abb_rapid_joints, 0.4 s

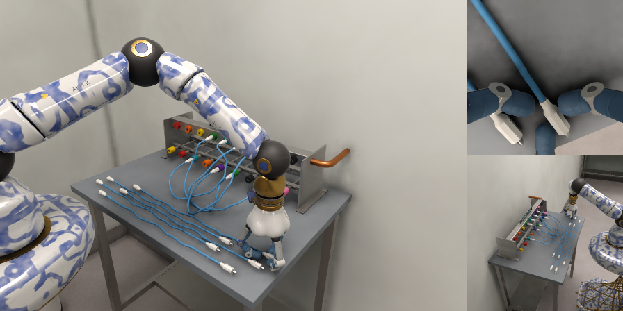R joints 10 64 -51 90 58 55 -19, 439 -349 -1, 0 0 -100, 48 -88 0, 23, tips 0 -18 132, 17 10 132, -17 10 132. Torso joints 552. Base. Camera -45 -648 511, 71 58 -41, 63 -78 0
MoveAbsJ [10.0,63.8,-50.6,90.4,57.9,55.2,-19.4], vmax, fine, tool0;
g_MoveTo 23.0;
Set_thumb [0.0,-18.4,132.1];
Set_index [17.3,10.2,132.1];
Set_middle [-17.2,10.1,132.1];
Set_torso [552.0];
Set_base [0.0,0.0,0.0];

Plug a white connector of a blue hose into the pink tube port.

MoveAbsJ [10.0,63.9,-50.6,90.4,57.9,55.2,-19.4], vmax, fine, tool0;
g_MoveTo 13.3;
Set_thumb [0.0,-13.4,132.6];
Set_index [14.0,8.2,132.8];
Set_middle [-13.9,8.1,132.7];
